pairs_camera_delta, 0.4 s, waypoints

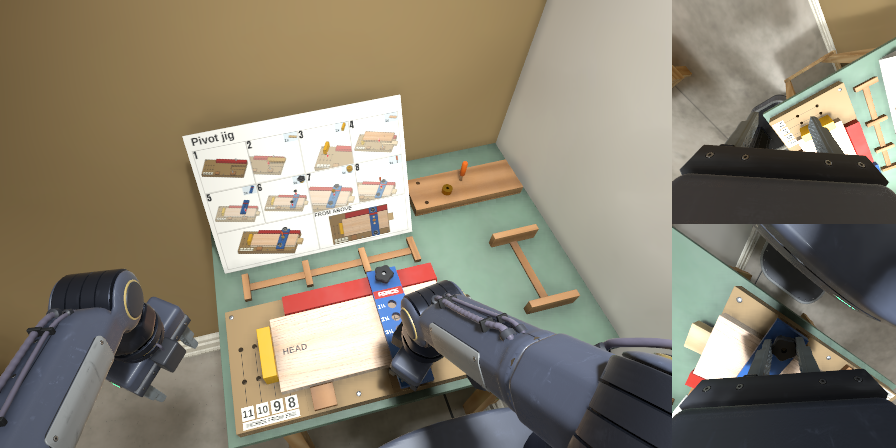R 133 238 722, 4 57 82, -60 67 -44, 33. L -240 211 637, 5 57 82, 38 -77 51, 73. Base. Camera 1673, -4 -57 -82

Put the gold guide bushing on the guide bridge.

R: position x=+0 y=+0 z=+0 rotation rx=+0.0 ry=-0.3 rz=-0.5 grip=+15 | L: position x=+0 y=+0 z=+0 | base forward=+0 left=+0 turn_left=+0.0
